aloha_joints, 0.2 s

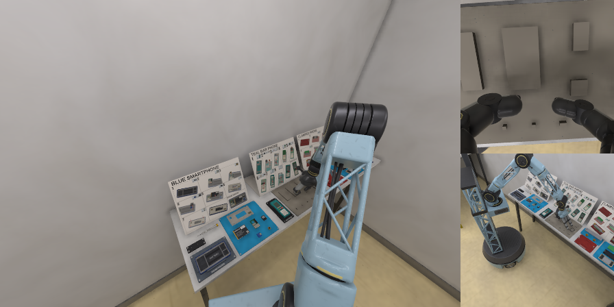R joints 32 39 -5 102 14 35 27, 636 -388 862, 12 2 -99, 27 -96 1, 36, tips 0 -31 158, 30 119 162, 0 29 161, -30 124 157. Torso joints 465. Base. Camera 27 189 1635, 82 -13 -56, -16 -99 0
[0.565, 0.679, -0.084, 1.780, 0.244, 0.617, 0.473, 0.24, 0.000, -0.031, 0.158, 0.030, 0.119, 0.162, 0.000, 0.029, 0.161, -0.030, 0.124, 0.157, 0.465, 0.000, 0.000, 0.000]

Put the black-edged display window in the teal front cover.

[0.627, 0.733, -0.068, 1.676, 0.267, 0.645, 0.440, 0.23, 0.000, -0.030, 0.158, 0.030, 0.124, 0.156, 0.000, 0.029, 0.160, -0.030, 0.124, 0.157, 0.465, 0.000, 0.000, 0.000]
